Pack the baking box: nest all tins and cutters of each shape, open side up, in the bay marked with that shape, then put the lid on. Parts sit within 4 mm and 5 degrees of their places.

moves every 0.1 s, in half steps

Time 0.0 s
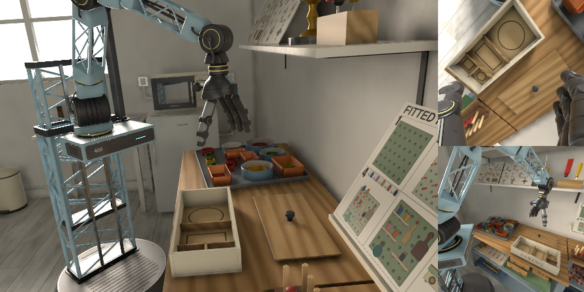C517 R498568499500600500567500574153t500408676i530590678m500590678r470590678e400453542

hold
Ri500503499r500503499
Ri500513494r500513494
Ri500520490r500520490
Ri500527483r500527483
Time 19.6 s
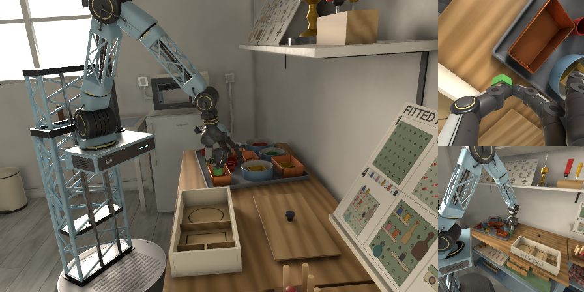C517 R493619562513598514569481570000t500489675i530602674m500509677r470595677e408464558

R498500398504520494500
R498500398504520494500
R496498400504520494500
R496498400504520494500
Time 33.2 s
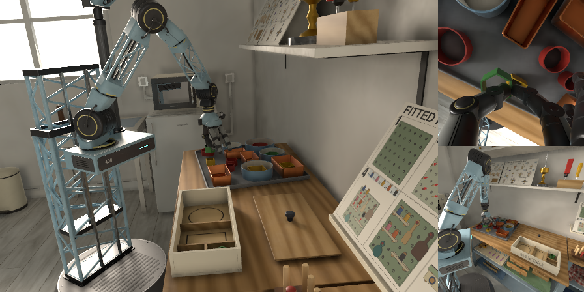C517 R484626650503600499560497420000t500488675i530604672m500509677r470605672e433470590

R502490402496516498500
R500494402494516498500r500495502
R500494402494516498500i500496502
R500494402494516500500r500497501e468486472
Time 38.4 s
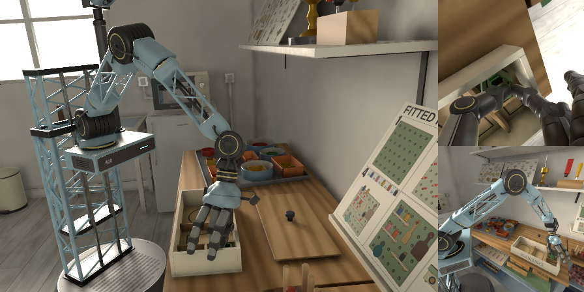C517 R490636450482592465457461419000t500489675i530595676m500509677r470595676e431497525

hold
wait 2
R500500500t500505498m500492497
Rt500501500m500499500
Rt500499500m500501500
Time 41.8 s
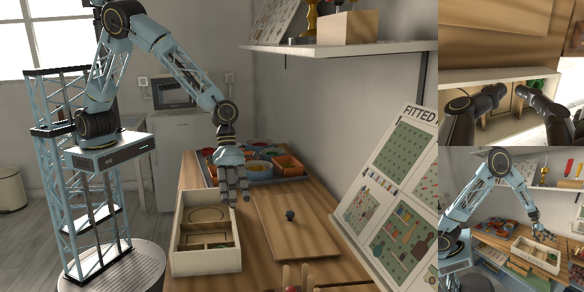C517 R503621488504591460511460409012t500481676i530624657m500516678r470622659e422477545

R531504592502458500500e493484524
R533504594500458500500e493486522
R533504590500458500500
R533504590500458500500
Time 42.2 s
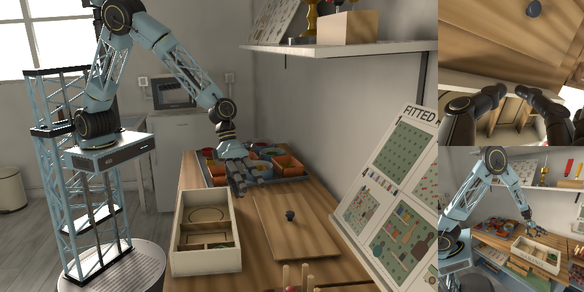C517 R509622507516591463537460417012t500481676i530624657m500516678r470622659e421474551

R533504592502456500500
R533504592502456500500
R533504590502458500500
R533504592502458500500e504498508
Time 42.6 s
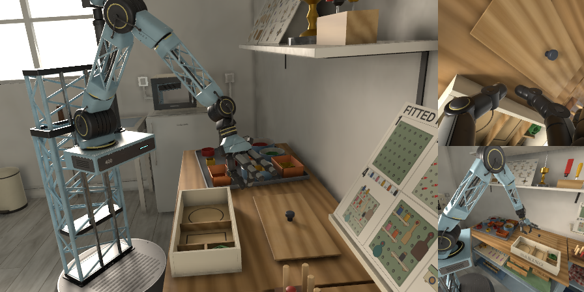C517 R516623526526592470561460432012t500481676i530624657m500516678r470622659e422472555

R533504592500458500500e504500502
R533504590500458500500
R533504590502458500500
R533504590502458500500
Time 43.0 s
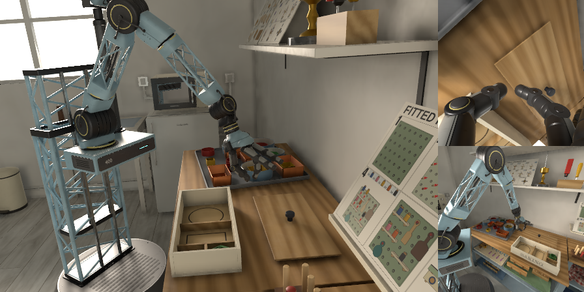C517 R523623545534592478579460453012t500481676i530624657m500516678r470622659e423472556

R533504590502458498500
R533506592502456498500e513514489
R535504592502456500500e515518479
R535504588502458500500e519522475
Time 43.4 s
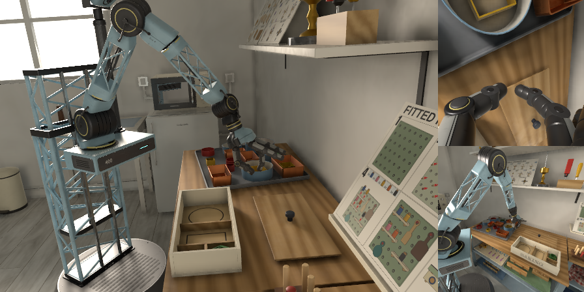C517 R529624565539592490589460479012t500481676i530624657m500516678r470622659e426475555

R535504590500458500500e521526475
R533504590500458500500
R533504590502458500500
R535504590502458500500
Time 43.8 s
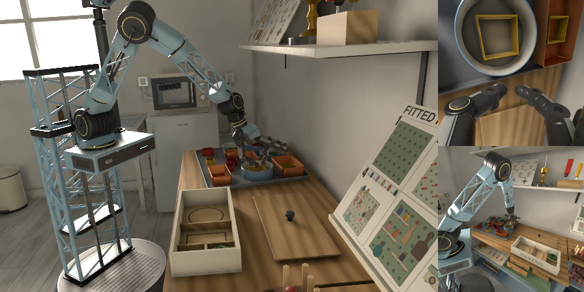C517 R536625584540592501592461507012t500481676i530624657m500516678r470622659e432481550

R535504590502456500500
R535504592502456500500e538554460
R535504590502458500500e542560460
R535504590502458500500e546564467
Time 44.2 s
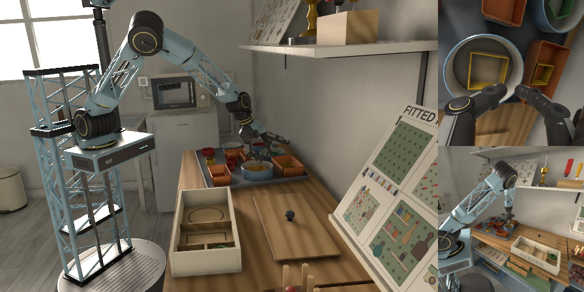C517 R542626603537592513586461534012t500481676i530624657m500516678r470622659e440491544

R537504590502458498500e548568475
R535504590502458498500
R535504592502458500500
R535502592502456500500
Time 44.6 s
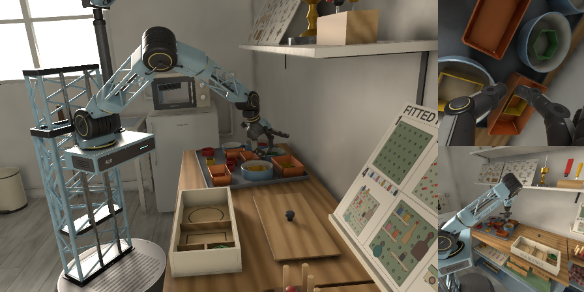C517 R549627622531592524571461558012t500481676i530624657m500516678r470622659e451505541

R537504592502456500500e558582501
R537504590502458500500e560584509
R537504592502458500500e561582522
R537504592502458498500e558578533
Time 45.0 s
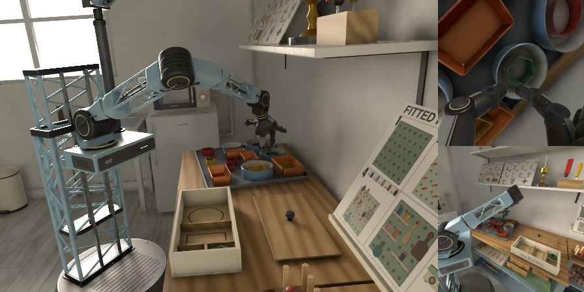C517 R556627641521592533551461577012t500481676i530624657m500516678r470622659e463522544

R533504586502462498500e554570541
R528504572502468500500e544558541
R519500549500478500500e530538532
R509500523500490498500
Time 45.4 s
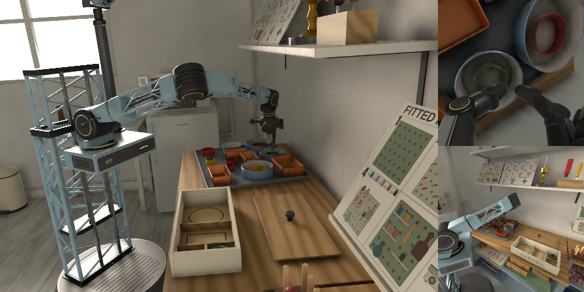C517 R561628656513592537531461586012t500481676i530624657m500516678r470622659e472534552

hold
R498498498
hold
R500510500
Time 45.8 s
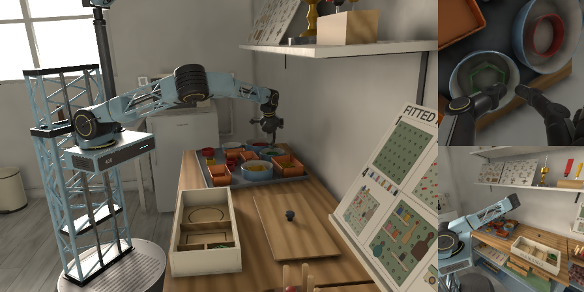C517 R561628657514592538530460587012t500481676i530624657m500516678r470622659e473535552

R502528498502502500500
R502540498504502500500
R502538498
R500530498
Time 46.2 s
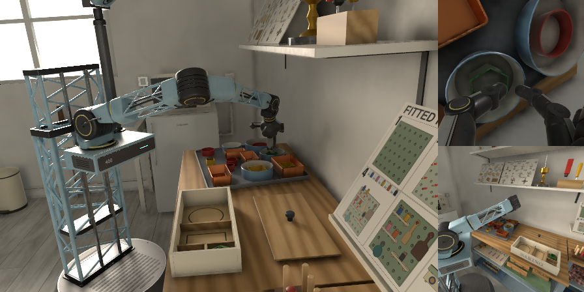C517 R562635656514591539531459586012t500481676i530624657m500516678r470622659e474538552

R500524500
R498518500
R498508500
hold
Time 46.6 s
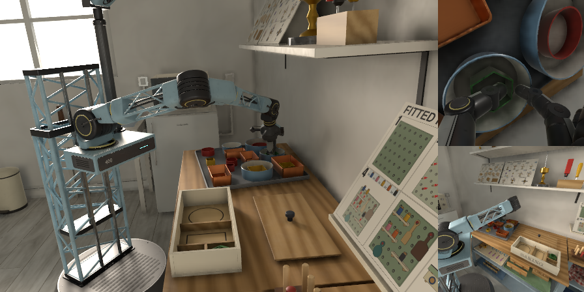C517 R562639656514591539531459586012t500481676i530624657m500516678r470622659e474540552

hold
R500500500
Rt500501500m500499500
Rt500505500m500496500
Rm500496500
Rt500505500m500496500
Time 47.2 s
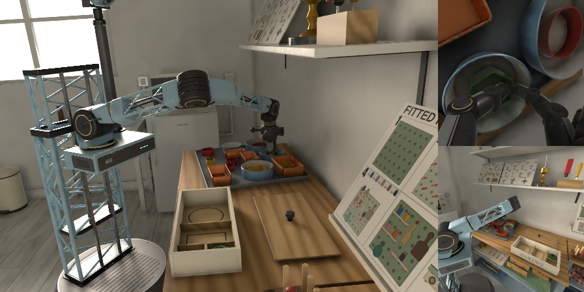C517 R562639656514591539531459586005t500485676i530624657m500513678r470622659e474540552

Rt500505500m500495500
Rt500505500
Rt500501500m500499500
Rt500504498i500498502m500493497r500501499e498484508
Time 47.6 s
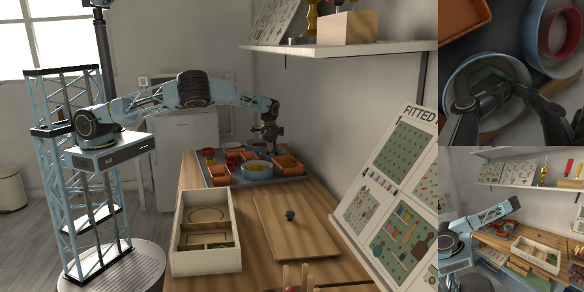C517 R562639656514591539531459586000t500488676i530624657m500511679r470622659e474540552

Rt500507496i500494505m500487494r500497502e497464522
Rt500510495i500493506m500483492r500493506e496454530
Ri500492506r500492506e496454532
Rt500510495i500492506m500483492r500494504e494454532
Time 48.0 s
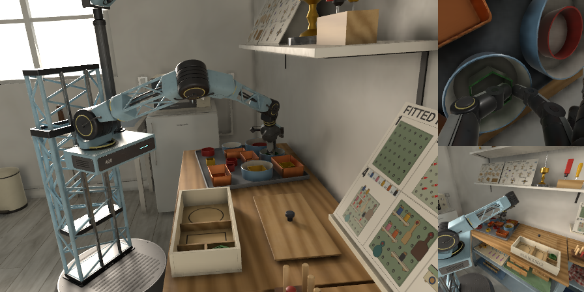C517 R562639656514591539531459586000t500489675i530616664m500510677r470613667e473532557

Ri500492506r500495503e494458532
Rt500510496i500492505r500493504e494462532
Ri500492505r500492505e496464534
R500498502i500493504r500492505e496466534
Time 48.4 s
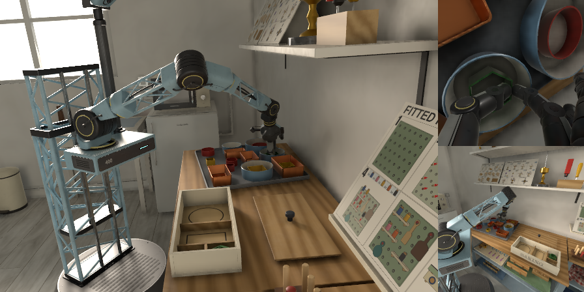C517 R562639656514591539531459586000t500489675i530606671m500510677r470604672e472524564

Ri500492504r500493504e494466534
Re494468534
Ri500494503r500498501e494470534
R498492500i500494503r500498500e492472530
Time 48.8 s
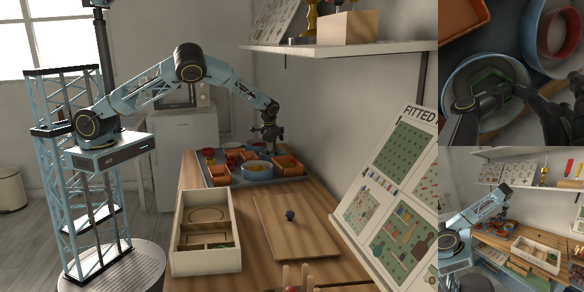C517 R562639656514591539531459586000t500489675i530598675m500510677r470599675e471518570

R498476500e489472517
R500454498r500498501
R500434498m500484493r500497501
R496426492
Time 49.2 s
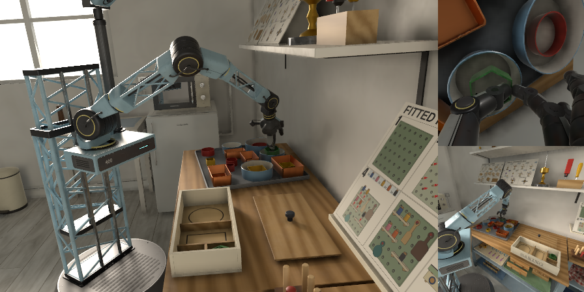C517 R562629656514591539531459586000t500489675i530595676m500509677r470595676e468511572

R488426469500502500500
R478438439
R466464404500502502500
R457486381498502502500
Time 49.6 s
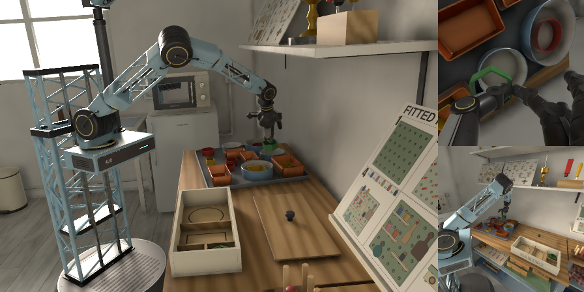C517 R557618642515591538533459585000t500489675i530595676m500509677r470594676e460502565

R453498371498502502500
R451496371498502502500
R452498369498502504500
R452500369498502504500
